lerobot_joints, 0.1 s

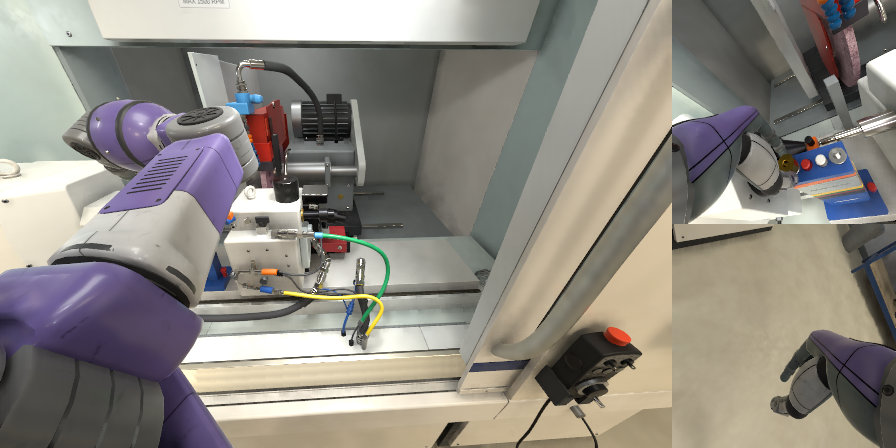R joints -26 11 12 86 -5 -51 33, 59 -372 640, -48 4 -88, 68 -62 -39, 13, tips 14 27 125, 15 67 125, 6 43 74, -10 40 66. L joints 114 34 86 77 -72 -68 -63, 230 748 1181, 0 0 -100, -56 -83 0, 11, tips 16 -28 124, 16 -64 126, 6 -44 64, -10 -41 57. Torso joints 538. Base. Head 37 31. Camera 77 55 1456, 68 52 -52, 60 -80 0
{"right_j1.pos": -25.9, "right_j2.pos": 11.0, "right_j3.pos": 12.2, "right_j4.pos": 86.0, "right_j5.pos": -5.3, "right_j6.pos": -51.4, "right_j7.pos": 33.2, "right_grip.pos": 14, "right_thumb_x.pos": 14.4, "right_thumb_y.pos": 27.0, "right_thumb_z.pos": 124.6, "right_index_x.pos": 15.1, "right_index_y.pos": 66.7, "right_index_z.pos": 125.4, "right_middle_x.pos": 6.2, "right_middle_y.pos": 43.5, "right_middle_z.pos": 74.2, "right_ring_x.pos": -9.8, "right_ring_y.pos": 40.2, "right_ring_z.pos": 65.6, "left_j1.pos": 114.0, "left_j2.pos": 34.0, "left_j3.pos": 86.3, "left_j4.pos": 77.1, "left_j5.pos": -72.4, "left_j6.pos": -68.1, "left_j7.pos": -62.6, "left_grip.pos": 12, "left_thumb_x.pos": 15.8, "left_thumb_y.pos": -28.0, "left_thumb_z.pos": 124.3, "left_index_x.pos": 15.7, "left_index_y.pos": -64.5, "left_index_z.pos": 126.0, "left_middle_x.pos": 6.4, "left_middle_y.pos": -43.8, "left_middle_z.pos": 64.1, "left_ring_x.pos": -9.8, "left_ring_y.pos": -41.4, "left_ring_z.pos": 56.6, "t1.pos": 538.2, "forward.pos": 0.0, "left.pos": 0.0, "turn_left.pos": 0.0, "pan.pos": 37.2, "tilt.pos": 31.4}

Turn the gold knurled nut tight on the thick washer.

{"right_j1.pos": -25.9, "right_j2.pos": 10.9, "right_j3.pos": 12.2, "right_j4.pos": 86.0, "right_j5.pos": -5.3, "right_j6.pos": -51.4, "right_j7.pos": 33.2, "right_grip.pos": 13, "right_thumb_x.pos": 14.5, "right_thumb_y.pos": 27.5, "right_thumb_z.pos": 124.1, "right_index_x.pos": 14.9, "right_index_y.pos": 65.8, "right_index_z.pos": 124.9, "right_middle_x.pos": 6.3, "right_middle_y.pos": 43.2, "right_middle_z.pos": 74.0, "right_ring_x.pos": -9.8, "right_ring_y.pos": 40.2, "right_ring_z.pos": 65.7, "left_j1.pos": 118.3, "left_j2.pos": 43.4, "left_j3.pos": 86.6, "left_j4.pos": 65.4, "left_j5.pos": -71.7, "left_j6.pos": -80.7, "left_j7.pos": -82.8, "left_grip.pos": 0, "left_thumb_x.pos": 16.2, "left_thumb_y.pos": -39.2, "left_thumb_z.pos": 121.4, "left_index_x.pos": 16.7, "left_index_y.pos": -51.4, "left_index_z.pos": 122.0, "left_middle_x.pos": 6.4, "left_middle_y.pos": -44.3, "left_middle_z.pos": 63.2, "left_ring_x.pos": -9.8, "left_ring_y.pos": -42.3, "left_ring_z.pos": 55.8, "t1.pos": 538.3, "forward.pos": 0.0, "left.pos": 0.0, "turn_left.pos": 0.0, "pan.pos": 37.2, "tilt.pos": 31.4}
